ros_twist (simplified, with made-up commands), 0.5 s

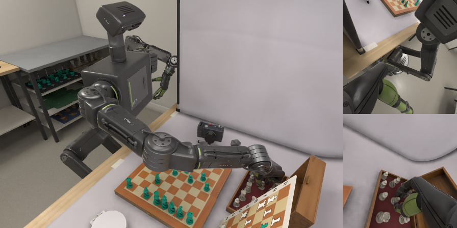R 653 -116 791, 1 1 -100, 61 79 1, 17, tips 15 30 124, 24 62 126, 6 62 126, -10 40 66, -22 39 60. L -15 347 855, -85 -20 -48, -49 63 60, 96, tips 15 12 123, 21 -106 124, 4 -106 125, -13 -107 122, -28 -104 102. Base. Camera 527 -740 1453, -30 78 -55, 94 35 -1

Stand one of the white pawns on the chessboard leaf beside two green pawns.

right_twist: {linear: {x: 0.000, y: 0.000, z: 0.000}, angular: {x: 0.00, y: 0.00, z: 0.00}}
right_gripper: {position: 0.000}
right_thumb: {thumb_x: 0.000, thumb_y: 0.010, thumb_z: 0.000}
right_index: {index_x: 0.000, index_y: -0.015, index_z: 0.000}
right_middle: {middle_x: 0.000, middle_y: -0.014, middle_z: -0.001}
right_ring: {ring_x: 0.000, ring_y: 0.000, ring_z: 0.000}
right_little: {little_x: 0.000, little_y: 0.000, little_z: 0.000}
left_twist: {linear: {x: 0.000, y: 0.000, z: 0.000}, angular: {x: 0.00, y: 0.00, z: 0.00}}
left_gripper: {position: 0.096}
left_thumb: {thumb_x: 0.000, thumb_y: 0.000, thumb_z: 0.000}
left_index: {index_x: 0.000, index_y: 0.000, index_z: 0.000}
left_middle: {middle_x: 0.000, middle_y: 0.000, middle_z: 0.000}
left_ring: {ring_x: 0.000, ring_y: 0.000, ring_z: 0.000}
left_little: {little_x: 0.000, little_y: 0.000, little_z: 0.000}
cmd_vel: {linear: {x: 0.000, y: 0.000}, angular: {z: 0.000}}
